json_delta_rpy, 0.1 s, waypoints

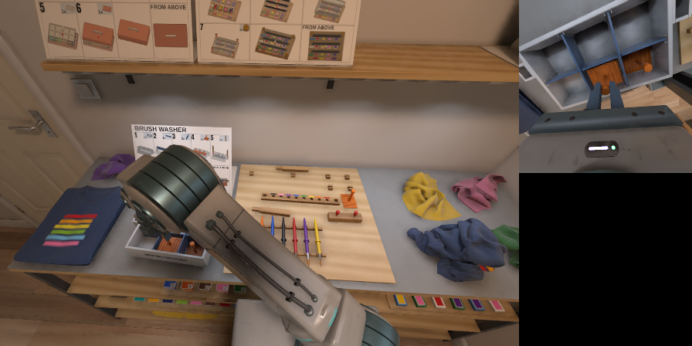R 364 487 111, 0 0 -100, -35 -94 0, 14. Base. Camera 4 154 801, 69 3 -72, 5 -100 0

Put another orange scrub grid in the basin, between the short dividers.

{"arm": {"position": {"x": 0.4, "y": 0.0, "z": -15.5}, "rotation": {"roll": 0.1, "pitch": -0.1, "yaw": 0.1}, "grip": 0.00}, "base": {"forward": 0.1, "left": 0.0, "turn_left": 0.0}}
